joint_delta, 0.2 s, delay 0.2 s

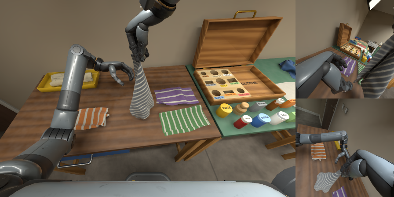R joints 124 66 -96 104 -58 57 -169, 453 22 1211, -9 -4 -100, 66 75 -9, 0, tips 16 45 124, 24 56 126, 6 48 125, -13 47 121. L joints 31 23 2 93 90 -97 12, 545 105 1029, -58 -61 -54, -72 69 0, 45, tips 17 -16 123, 26 -77 125, 6 -78 124, -15 -78 121. Torso joints 667. Base. Head 0 52. Camera 126 0 1415, 62 0 -79, 0 -100 0

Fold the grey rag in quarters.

Rt506531486i498479491m500491495r500500500 L395470499611450583565501t500500500i500500500m500500500r500500500 B500500500 E501500
